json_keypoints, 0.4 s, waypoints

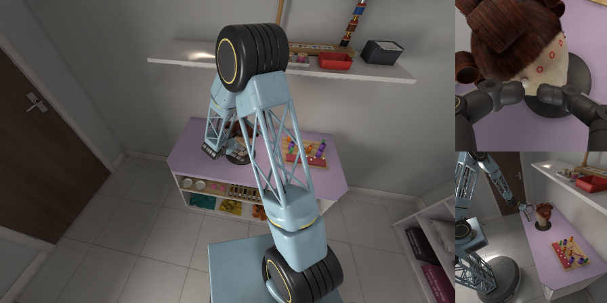R 729 34 231, 68 -50 -54, -74 -48 -48, 12, tips 0 -19 158, 30 123 158, 0 16 160, -30 123 159. Base. Camera 18 191 939, 66 -10 -74, -15 -99 0
{"arm": {"points": [648.0, 94.0, 296.0, 740.9, 41.9, 238.6, 717.1, 26.5, 223.1], "thumb": [0.0, -19.2, 157.9], "index": [30.3, 123.3, 158.3], "middle": [0.0, 16.4, 159.7], "ring": [-30.3, 122.8, 158.8]}, "base": [0.0, 0.0, 0.000]}

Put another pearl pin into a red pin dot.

{"arm": {"points": [640.9, 129.9, 296.8, 736.8, 83.6, 239.2, 713.8, 67.0, 223.4], "thumb": [0.0, -19.3, 158.0], "index": [30.3, 125.8, 156.5], "middle": [0.0, 16.7, 159.9], "ring": [-30.3, 124.2, 157.6]}, "base": [0.0, 0.0, -0.062]}
